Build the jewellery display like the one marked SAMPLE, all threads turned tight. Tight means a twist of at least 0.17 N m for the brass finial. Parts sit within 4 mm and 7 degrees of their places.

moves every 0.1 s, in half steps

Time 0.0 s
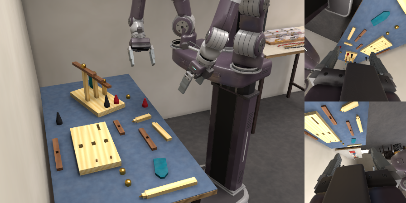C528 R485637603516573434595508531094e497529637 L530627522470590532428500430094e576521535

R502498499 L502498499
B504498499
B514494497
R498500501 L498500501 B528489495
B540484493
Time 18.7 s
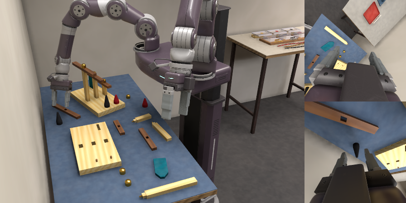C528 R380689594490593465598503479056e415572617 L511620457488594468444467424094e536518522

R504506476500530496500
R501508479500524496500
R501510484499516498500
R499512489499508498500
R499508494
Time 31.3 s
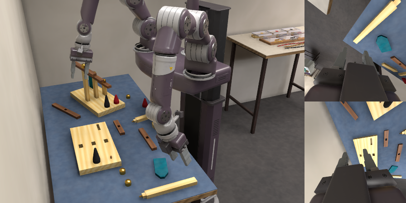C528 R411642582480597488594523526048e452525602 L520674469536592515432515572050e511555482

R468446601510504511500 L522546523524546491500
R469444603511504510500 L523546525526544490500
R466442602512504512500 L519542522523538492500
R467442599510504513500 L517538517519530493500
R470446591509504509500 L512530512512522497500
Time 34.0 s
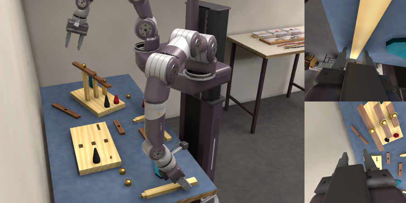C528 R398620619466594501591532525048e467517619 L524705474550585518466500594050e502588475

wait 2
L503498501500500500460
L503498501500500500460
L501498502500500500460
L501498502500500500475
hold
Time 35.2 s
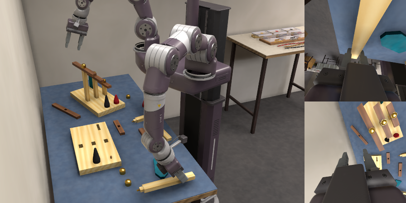C528 R399620619466594501591532525048e467517619 L521697475546587519464500593025e502582476

L436452528499490521500
L414456534497486526500
L399462534495484531500
L390470525490486536500
L388476511484490536500
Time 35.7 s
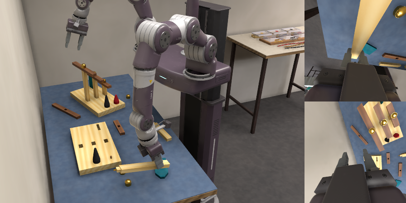C528 R398620619466594501591532525048e467517619 L493687483518597514454496589025e495564488

L386482496478492537500
L383486486472494540500
L381488481470496539500
L380488479468496539500
Re499500498 L392486482473496537500e500512553
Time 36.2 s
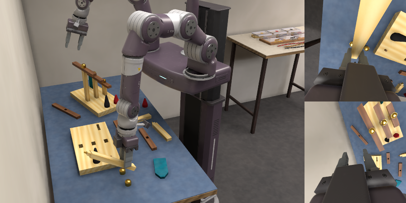C528 R398620619466594501591532525048e467517619 L465685479488599491451502587025e489562496

L405486487478498533500
L408484492480498532500
L396480496479498536500
L385476499478496541500
Re499500503 L382470498477492544500e528564560
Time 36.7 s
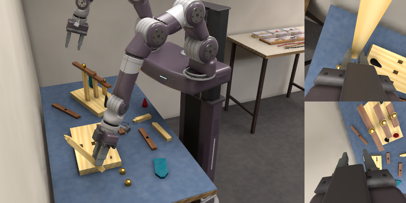C528 R398620619466594501591532525048e467517619 L438680478459587472448503585025e495571511

Re499500498 L386464496475488545500e510558549
L398460490471482542500e483540534
Re500500500 L414460485471476538500e465534530
L434462482474472534500e465530523
Re500500500 L455468484480472527500e468528522
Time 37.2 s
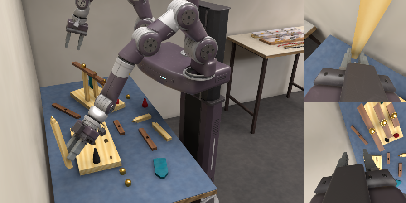C528 R398620619466594501591532525048e468517619 L416671474443561445431501573025e490581521

L473478489484478518500
L485484492490486511500
hold
L501496497499498503500
hold
hold
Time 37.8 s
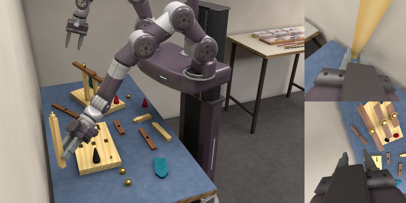C528 R398620619466594500591532525048e468517619 L412669473444553436425500566025e487585523

hold
hold
L504498500
L504498498
L504498498
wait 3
B498502496
B492506485
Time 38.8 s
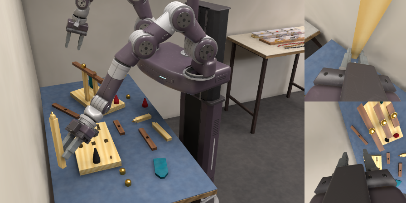C528 R398620620466594501591532525048e468517619 L412669473444553437425500566025e487584523

B485513470
B478519456
B472525444
B468529434
B466532429
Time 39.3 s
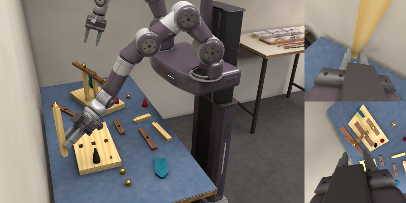C528 R422620639467594506594533509048e491517626 L411669492434553447437500578025e493584528

B465533426
B465532426
B466530430
B470527438
B475523448
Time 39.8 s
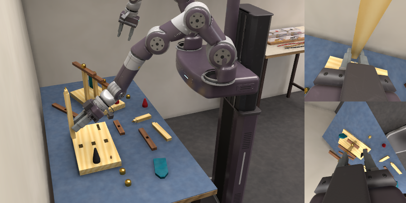C528 R462620659469594514593533485048e524517630 L414669520423553466459500591025e502585535

B481517461
B487510476
hold
hold
hold
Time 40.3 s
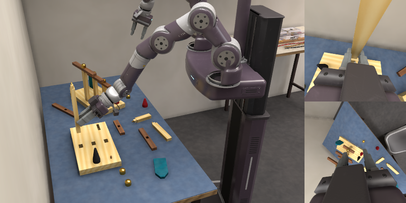C528 R476620663471594517592533477048e535517629 L416669528420553472467500594025e505585536

hold
hold
hold
hold
hold
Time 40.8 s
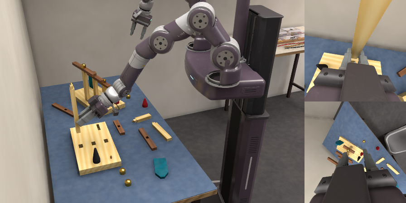C528 R475620663471594517592533478048e535517629 L416669528420553472467500594025e505584536

hold
L502508499
L502520499
L502536499
L502548499
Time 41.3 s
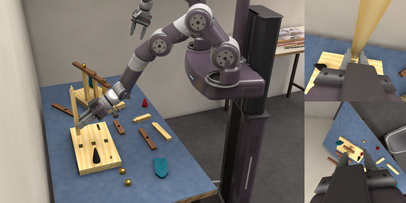C528 R475620663471594517592533478048e535517629 L416673528420553472467500594025e504588536

L501552502
L501552502
L502540499
L504526498
L504512498
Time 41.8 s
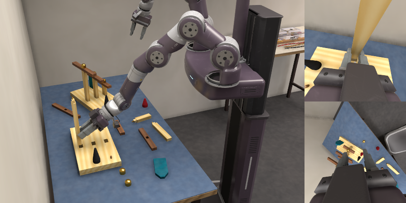C528 R475620663471594517592532478048e535517629 L416685529420553472467500594025e502599537

L502504499
L502500499
hold
hold
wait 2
L503500501
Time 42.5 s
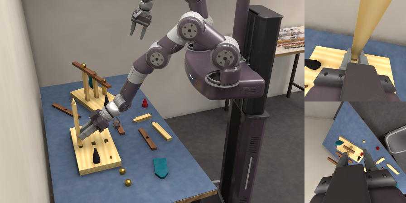C528 R475620663471594517592532478048e535517629 L416686529420553472467500594025e502600537

L504504503
L504506505500502500500
L504506505
L504504503
L503502501
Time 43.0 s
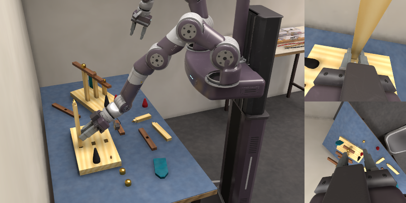C528 R475620663471594517592532478048e535517629 L416688530420553473468500595025e502601537

hold
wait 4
L502500499
hold
L502504499501500502500
L502506499
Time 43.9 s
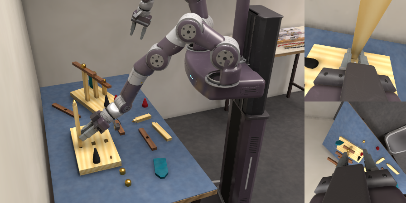C528 R475620663471594517592532478048e535517629 L416689530420553473468500595025e502602537

L504508498
L502506499
L502508499
L502508499
L502508499
